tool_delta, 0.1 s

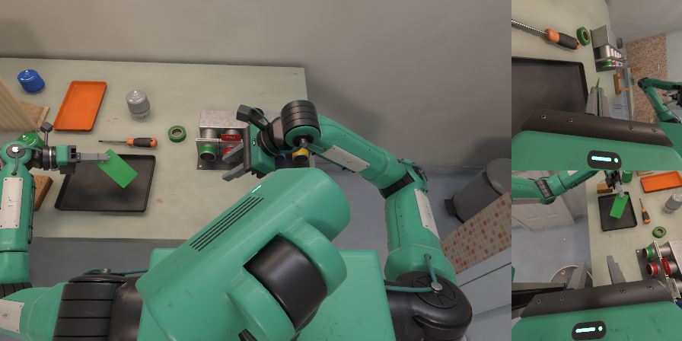R -37 647 424, -69 73 -3, -4 0 100, 39. L -414 827 567, 88 38 29, 46 -83 -32, 1. Base. Camera 947, 3 84 54, 100 -4 0

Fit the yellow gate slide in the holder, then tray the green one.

R500500500 L485470500500502494499 B500500500
